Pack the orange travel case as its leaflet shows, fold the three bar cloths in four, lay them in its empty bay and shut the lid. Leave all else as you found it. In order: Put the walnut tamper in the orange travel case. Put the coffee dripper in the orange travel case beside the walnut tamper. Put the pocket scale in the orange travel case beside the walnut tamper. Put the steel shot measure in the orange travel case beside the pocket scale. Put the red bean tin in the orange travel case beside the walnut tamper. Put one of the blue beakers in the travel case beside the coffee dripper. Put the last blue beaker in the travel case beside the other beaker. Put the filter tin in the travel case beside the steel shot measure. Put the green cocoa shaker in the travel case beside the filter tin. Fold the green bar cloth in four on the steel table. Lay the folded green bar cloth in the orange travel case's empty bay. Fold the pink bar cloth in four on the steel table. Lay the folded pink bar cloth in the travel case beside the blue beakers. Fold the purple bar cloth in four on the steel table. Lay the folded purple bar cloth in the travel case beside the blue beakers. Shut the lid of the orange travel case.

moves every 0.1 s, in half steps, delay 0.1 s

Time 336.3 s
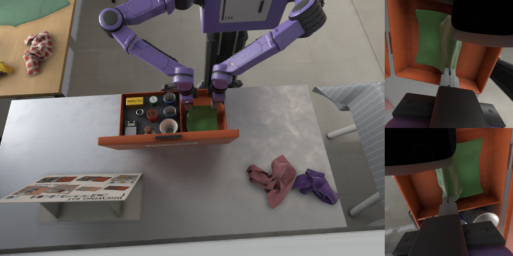C567 R491763389508599489505489401002e420686441 L520763391493599489495511599003e587655410

R499538540490500499500 L499538542490500499500e488520497
R497536540490500499500 L499536542490500499500e488522497
R497532538490500499500 L499534538490500499500e494524496
R498528532492500499500 L498528532492500499500e494526496
R500522526494500500500 L498522524494500500500e496524496
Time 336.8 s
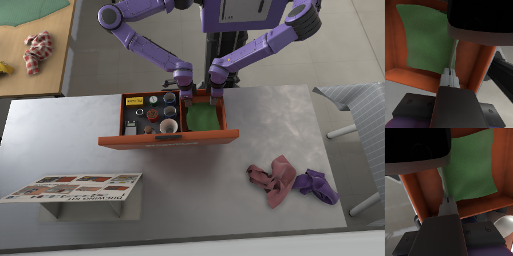C567 R490771397509598483504482402002e418687446 L519771399493598482495517598003e585660410

R499516518496500500500 L499516518496500500500e498520496
R499510512 Le502514496
hold
hold
hold
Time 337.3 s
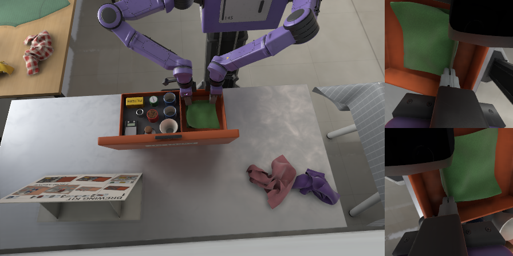C567 R490773400509598481504480402002e417687448 L519773401493598480495519598003e585663409

hold
R500502500500500500514 L500502500500500500514e506506496
R500502502502500500520 L502502502502500500520e511514493
R500502504506500500500 L502500504506500500500
R502498506510500501500 L502498506510500501500
R502492506514500501500 L499492508514500501500
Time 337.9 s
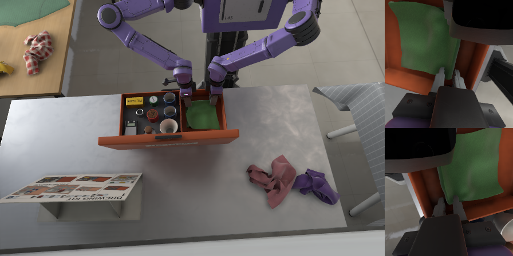C567 R490773400509598483505483402022e417687447 L519773401493598483495517598023e587665408

R499484508516500501503 L499484510516500501500
R497474508518500501500 L501470508518500501500
R500462506518500499500 L502458506518500501504
R500448502516500499500 L506446500516500501500
R502438500512502499511 L515440493512500499506e538480495
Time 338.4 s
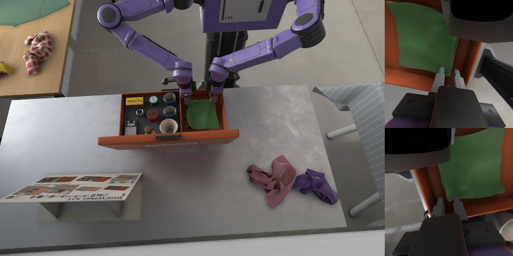C567 R490767401508600495504494400025e418685446 L519767403492600495495505600027e593664407

R508428495510504499500 L527438484510500499500e546476496
R519422491506506496505 L540442475506500498503e556474496
R533418488505510492500 L559450464504502498500e566476497
R547418486503514490503 L574458455502502498500e576478498
R561422485501520486500 L588468447502502496500e584482500
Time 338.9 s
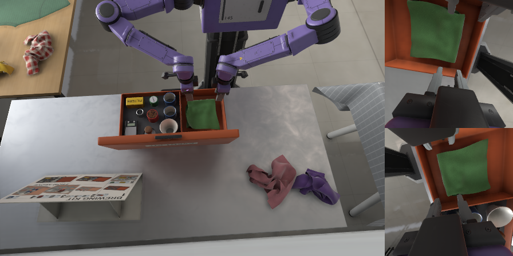C567 R494752400512599499499499400044e418682445 L528755398493600499496500600032e605659406

R575428486499524484503 L599474439500502496500e586488503
R585438490498528480500 L601482434500504496500e586498505
R593446493496530478503 L602488430500506496500
R596454497494532477500 L598496423500510496500
R596460499494534475500 L596500421500512496500
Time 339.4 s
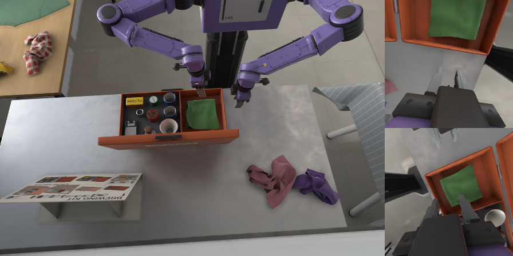C567 R511739398524597494480499402050e422680436 L548751385495600500500500600032e622658407

R588466501496530478500e523502458 L595506417498512496500
R578472500496526480500e523508462 L595508415498514496500
R562478501497520484500e521506467 L593510413498514496500
R546484500497516488500 L593510413498516496500
R528490500 L591512413498516496500
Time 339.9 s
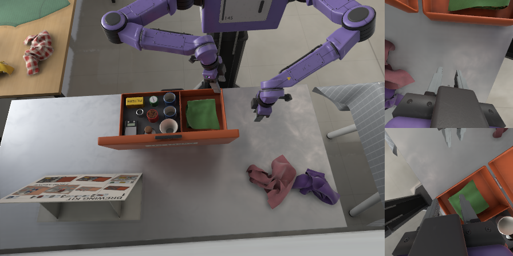C567 R526733398534593486462500407050e426681428 L568753368497600500510500600032e633663409

R512494501 L591512413498516496500e528532504
L585514414500514496500e516538499
L579516416500514496500e508542497
R500500500 L567522417498512496500
L556528418498512498500
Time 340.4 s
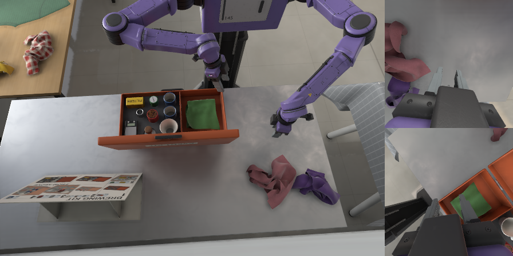C567 R528732398536592485460500408050e427680428 L585756351500600501520499598032e636670409

L542534421498512498500
L532536424498512500500
L521536431498510500500
L513532441498508500500
L507526454498506500500
